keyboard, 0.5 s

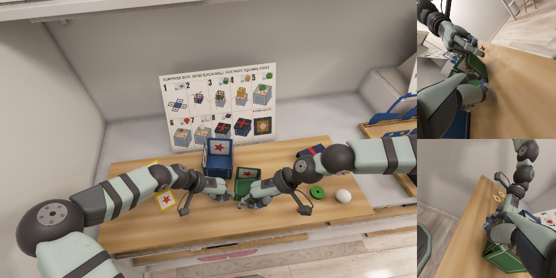R 117 638 227, -4 97 -23, -98 1 22, 0, tips 28 65 80, 24 92 102, 5 33 54, -8 32 49. L 3 689 279, 11 99 1, -99 11 -13, 0, tips 28 -66 79, 24 -95 101, 5 -34 54, -9 -31 49. Base. Camera 715, -4 79 61, 100 5 0

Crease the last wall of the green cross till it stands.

R> d1 r2 w1 e1 middle 0 0 -2 L> index 0 4 1
